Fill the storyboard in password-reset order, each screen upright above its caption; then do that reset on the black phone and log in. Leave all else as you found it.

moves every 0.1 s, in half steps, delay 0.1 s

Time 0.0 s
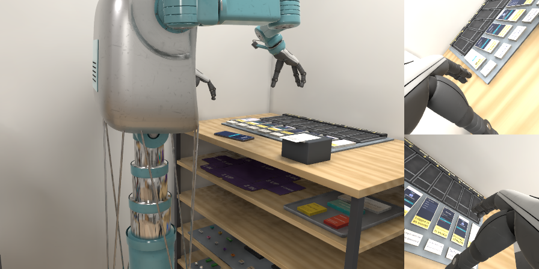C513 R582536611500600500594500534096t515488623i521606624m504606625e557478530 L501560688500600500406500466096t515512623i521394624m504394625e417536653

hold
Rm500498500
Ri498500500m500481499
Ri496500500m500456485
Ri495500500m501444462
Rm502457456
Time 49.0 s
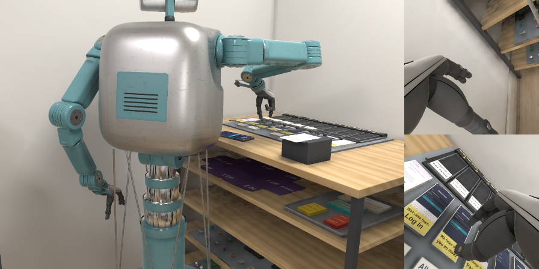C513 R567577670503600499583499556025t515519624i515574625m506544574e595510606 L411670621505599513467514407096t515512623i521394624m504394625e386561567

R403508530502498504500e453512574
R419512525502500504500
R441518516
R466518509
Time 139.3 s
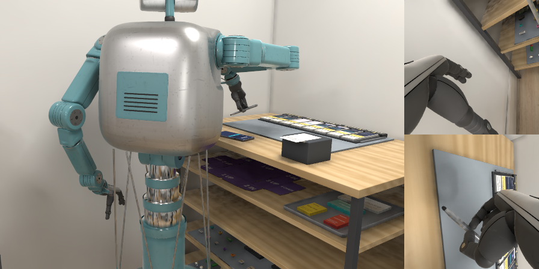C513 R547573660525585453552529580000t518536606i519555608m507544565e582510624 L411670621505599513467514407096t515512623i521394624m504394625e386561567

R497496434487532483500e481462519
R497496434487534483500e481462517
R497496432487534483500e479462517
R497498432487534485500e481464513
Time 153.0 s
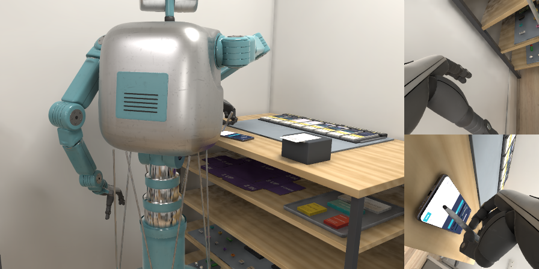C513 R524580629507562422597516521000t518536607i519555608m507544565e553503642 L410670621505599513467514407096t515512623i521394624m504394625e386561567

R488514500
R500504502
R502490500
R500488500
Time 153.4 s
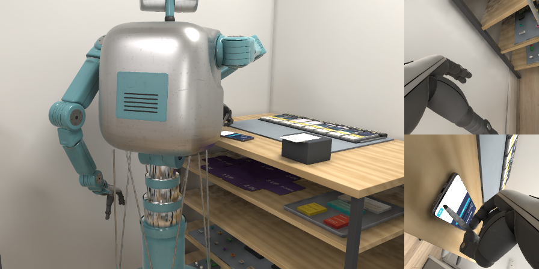C513 R523580629506562422597516521000t518536607i519555608m507544565e551504643 L411670621505599513467514407096t515512623i521394624m504394625e386561567

hold
hold
hold
R526500511
R545500520
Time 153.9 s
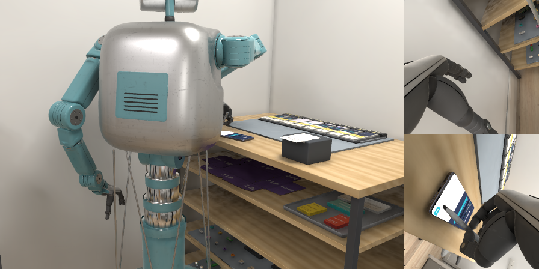C513 R523580629506562422597516521000t518536607i519555608m507544565e553503642 L411670621505599513467514407096t515512623i521394624m504394625e386561567

R537508516
R516514507
R502504500
R496490494
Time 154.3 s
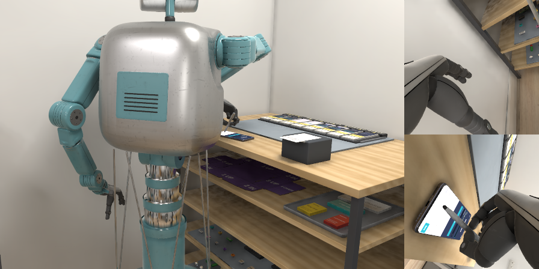C513 R529581632506562422597516520000t518536607i519555608m507544565e556504641 L411670621505599513467514407096t515512623i521394624m504394625e386561567

R489488464
R483496437
R488508449
R495514480
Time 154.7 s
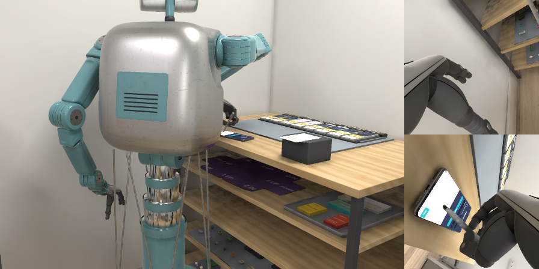C513 R527580623506563422597516521000t518536607i519555608m507544565e556504641 L411670621505599513467514407096t515512623i521394624m504394625e386561567

R500504498
R498490504
R489488518
R481496529
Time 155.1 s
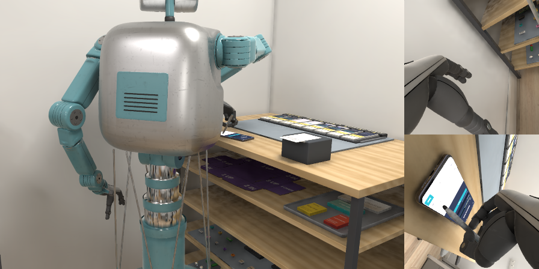C513 R527580623506562422597516521000t518536607i519555608m507544565e555503641 L411670621505599513467514407096t515512623i521394624m504394625e386561567

R483508523
R492514510
R500504500
R502490500
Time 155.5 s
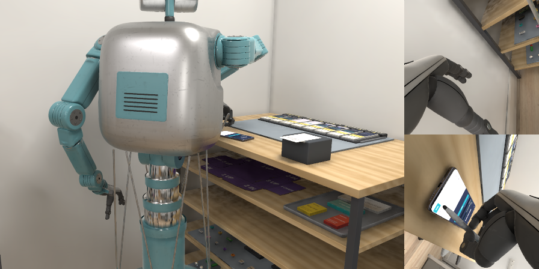C513 R524581627506562422597516520000t518536607i519555608m507544565e553505642 L411670621505599513467514407096t515512623i521394624m504394625e386561567

R500488500
hold
R500498500
hold
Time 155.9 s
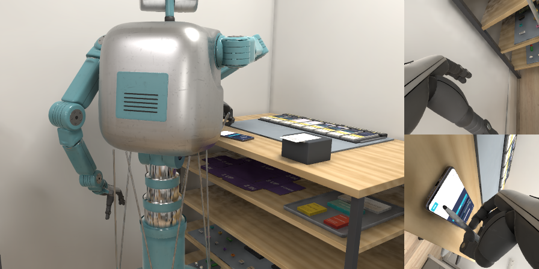C513 R524580627506562422597516520000t518536607i519555608m507544565e553504642 L411670621505599513467514407096t515512623i521394624m504394625e386561567

hold
hold
R537500487
R573500475e559480474
R591500468e571476465
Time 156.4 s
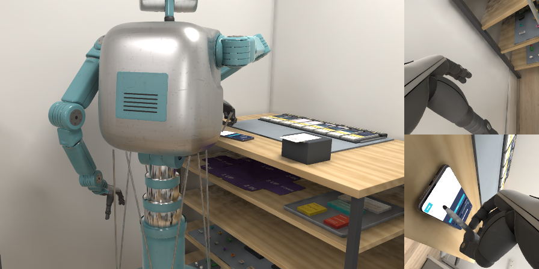C513 R531580624506562422597516520000t518536607i519555608m507544565e559502640 L410670621505599513467514407096t515512623i521394624m504394625e386561567

R585502469e568480463
R553510482
R520514493
R502502500
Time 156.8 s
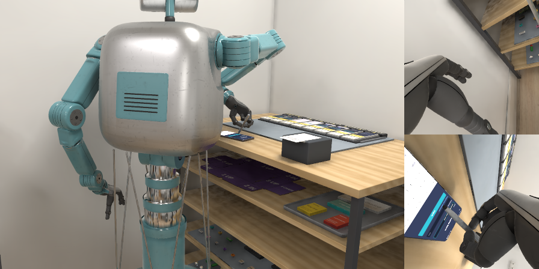C513 R543581620506562422597516520000t518536607i519555608m507544565e568500635 L411670621505599513467514407096t515512623i521394624m504394625e386561567

R498488500
R498488500
hold
hold
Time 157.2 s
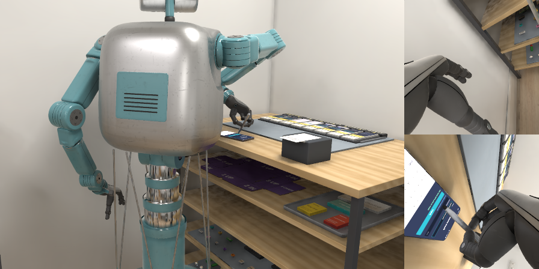C513 R543580620506562422597516520000t518536607i519555608m507544565e568499635 L411670621505599513467514407096t515512623i521394624m504394625e386561567

R525500485
R549500470
R562500460
R556502462
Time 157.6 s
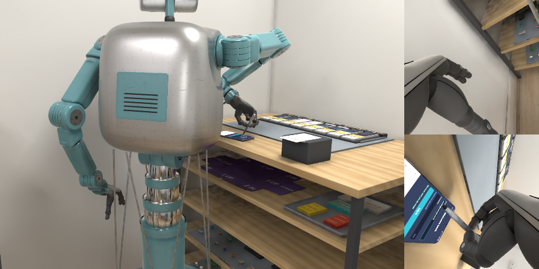C513 R551580615506562422597516520000t518536607i519555608m507544565e575498629 L411670621505599513467514407096t515512623i521394624m504394625e386561567

R535508477
R514514493
R502504500
R498490502
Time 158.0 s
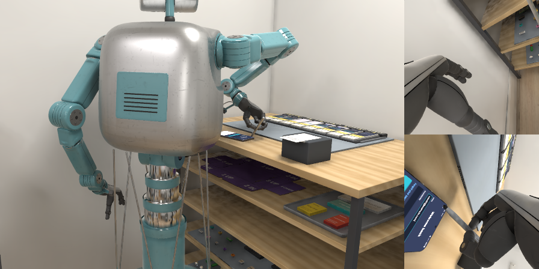C513 R556581612506562422597516520000t518536607i519555608m507544565e579498626 L411670621505599513467514407096t515512623i521394624m504394625e386561567

R498486500
hold
hold
hold
R479500515
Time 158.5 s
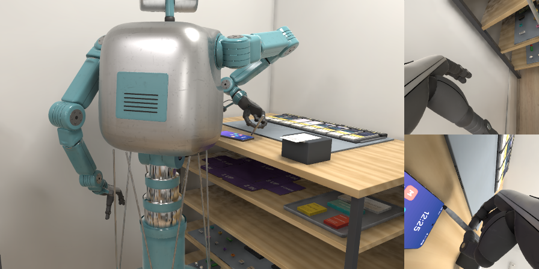C513 R555579612506562422597516521000t518536607i519555608m507544565e579497626 L411670621505599513467514407096t515512623i521394624m504394625e386561567

R461500532
R450500540
R453502536
R469510523
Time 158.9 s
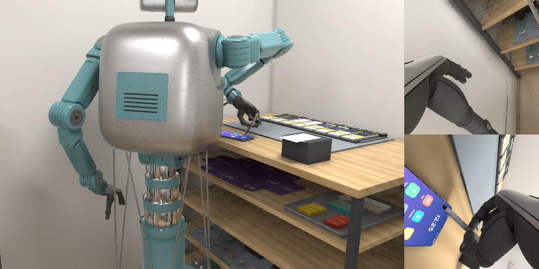C513 R547579618507562422597516521000t518536607i519555608m507544565e571499633 L410670621505599513467514407096t515512623i521394624m504394625e386561567

R490514510
R500504500
R500490500
R500488500
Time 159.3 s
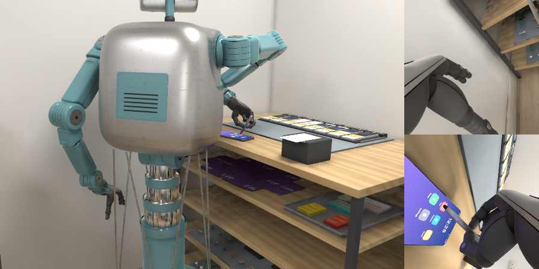C513 R545581620506562422597516520000t518536607i519555608m507544565e570500634 L411670621505599513467514407096t515512623i521394624m504394625e386561567

hold
hold
hold
R503500464e506496494
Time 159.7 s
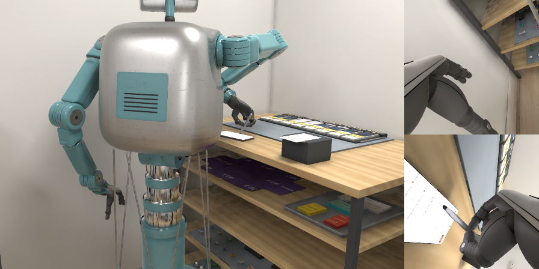C513 R545580620506562422597516521000t518536607i519555608m507544565e570500633 L411670621505599513467514407096t515512623i521394624m504394625e386561567

R507500434e519494487
R506508446
R503514480
R500504500
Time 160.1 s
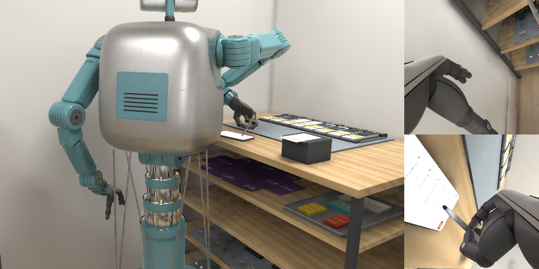C513 R546581611506562422597516521000t518536607i519555608m507544565e573500632 L411670621505599513467514407096t515512623i521394624m504394625e386561567

R500490502
R500488500
hold
hold
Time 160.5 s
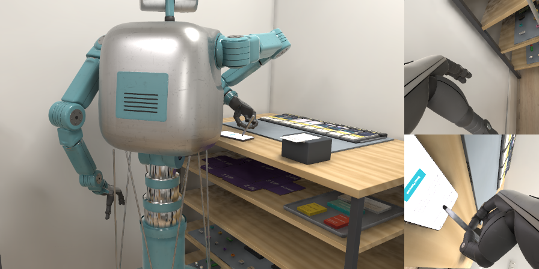C513 R546580611506562422597516521000t518536607i519555608m507544565e573499632 L411670621505599513467514407096t515512623i521394624m504394625e386561567

hold
R481500519
R462500541
R454500550
R456502546
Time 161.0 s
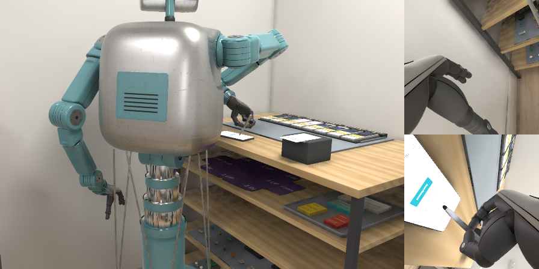C513 R541580616506562422597516521000t518536607i519555608m507544565e567500636 L411670621505599513467514407096t515512623i521394624m504394625e386561567

R473508529
R490514512
R500504500
R500490498
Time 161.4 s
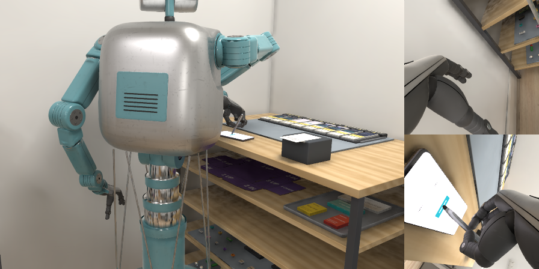C513 R536581621506562422597516520000t518536607i519555608m507544565e563502638 L411670621505599513467514407096t515512623i521394624m504394625e386561567

R500488500
hold
hold
hold
R517500483
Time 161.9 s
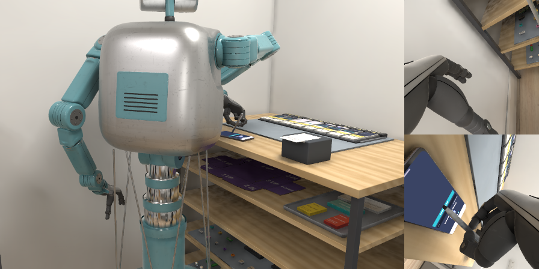C513 R536580621506562422597516521000t518536607i519555608m507544565e564501637 L411670621505599513467514407096t515512623i521394624m504394625e386561567

R529500469
R523508475
R508514490
R500504500
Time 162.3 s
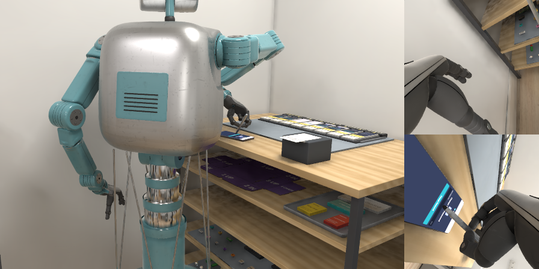C513 R540581617506562422597516520000t518536607i519555608m507544565e567501635 L411670621505599513467514407096t515512623i521394624m504394625e386561567

R496490504
R472488509
R443494514
R429498519
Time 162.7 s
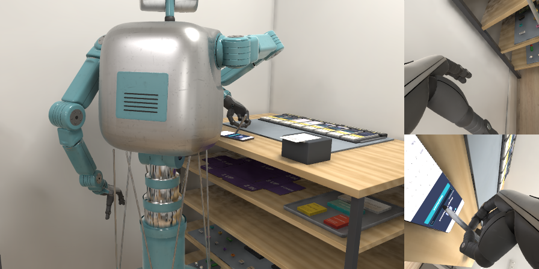C513 R537580618506562422597516521000t518536607i519555608m507544565e563502638 L411670621505599513467514407096t515512623i521394624m504394625e386561567

R433500519
R458500510
R484500503
hold
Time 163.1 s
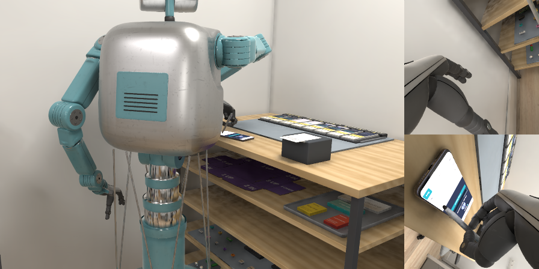C513 R525579621507562422597516521000t518536607i519555608m507544565e555504641 L410670621505599513467514407096t515512623i521394624m504394625e386561567

hold
R500510500
R500516500
R500506500
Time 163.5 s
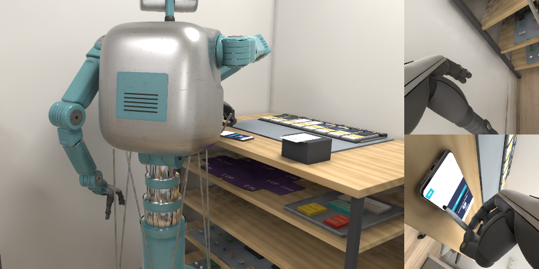C513 R525581621506562422597516521000t518536607i519555608m507544565e555505641 L411670621505599513467514407096t515512623i521394624m504394625e386561567

R500490502
R496488510
R493496516
R493508514
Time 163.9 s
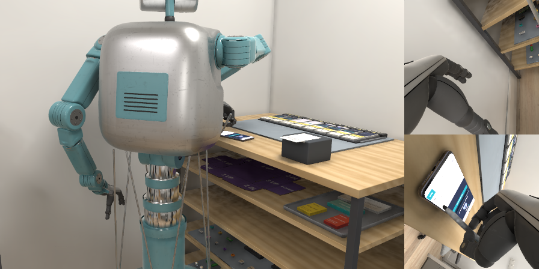C513 R525580622506562422597516520000t518536607i519555608m507544565e555504642 L411670621505599513467514407096t515512623i521394624m504394625e386561567

R498514506
R500504500
R504488500
R520486505e512480494
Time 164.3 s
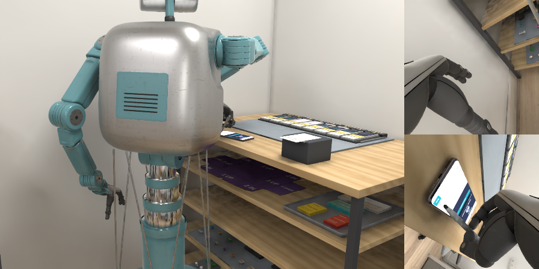C513 R524581623506562422597516521000t518536607i519555608m507544565e554504642 L411670621505599513467514407096t515512623i521394624m504394625e386561567

R534496509
R528510507
R512516502
R502504500
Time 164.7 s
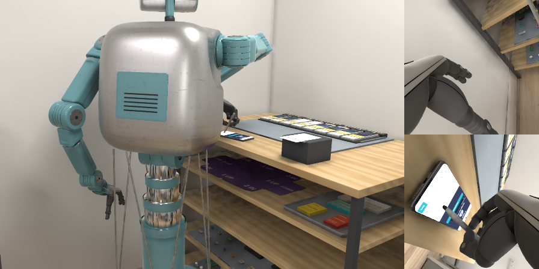C513 R529581625506562422597516520000t518536607i519555608m507544565e557503641 L411670621505599513467514407096t515512623i521394624m504394625e386561567

R496488502
R478486507
R461496512
R470510511
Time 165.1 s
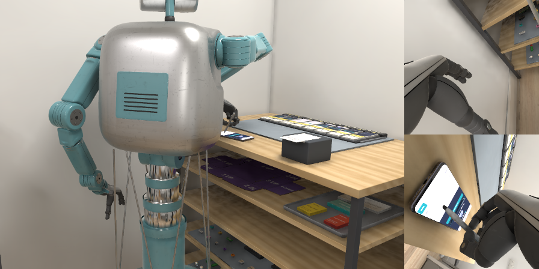C513 R527580626506562422597516521000t518536607i519555608m507544565e554503642 L411670621505599513467514407096t515512623i521394624m504394625e386561567

R488516504
R500504500
R504488500
R522486501
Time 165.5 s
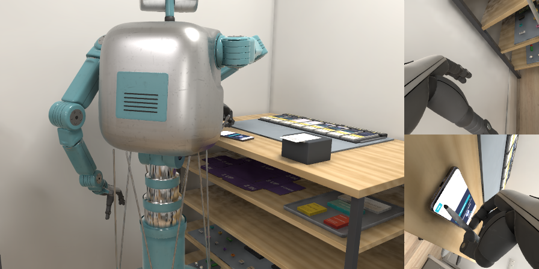C513 R524581627506562422597516521000t518536607i519555608m507544565e553504642 L411670621505599513467514407096t515512623i521394624m504394625e386561567

R540494500
R552500498
R552502500
R532510499
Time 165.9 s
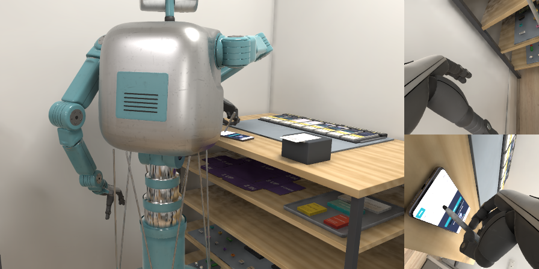C513 R532580627506562422597516520000t518536607i519555608m507544565e560502639 L411670621505599513467514407096t515512623i521394624m504394625e386561567

R512514500
R500504500
R498490502
R494488508
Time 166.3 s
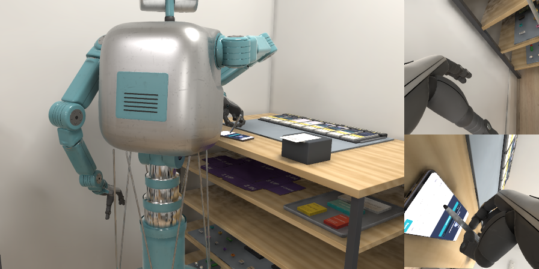C513 R535581627506562422597516520000t518536607i519555608m507544565e561502639 L410670621505599513467514407096t515512623i521394624m504394625e386561567

R488496512
R490508510
R496514504
R500504502
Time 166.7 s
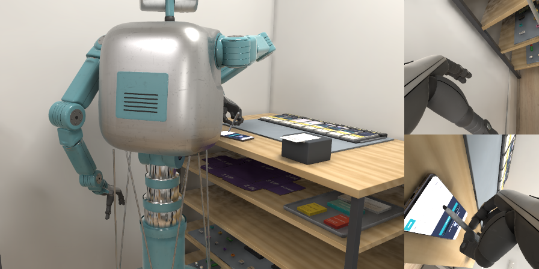C513 R533581628506562422597516520000t518536607i519555608m507544565e559503640 L410670621505599513467514407096t515512623i521394624m504394625e386561567

R496490498
R479488481
R465496467
R471508473
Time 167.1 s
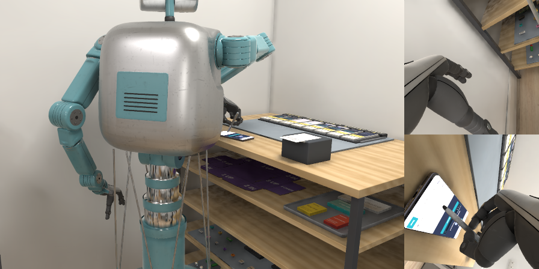C513 R531580626506562422597516521000t518536607i519555608m507544565e558503640 L411670621505599513467514407096t515512623i521394624m504394625e386561567

R488514490
R500504498
R502490504
R499486526
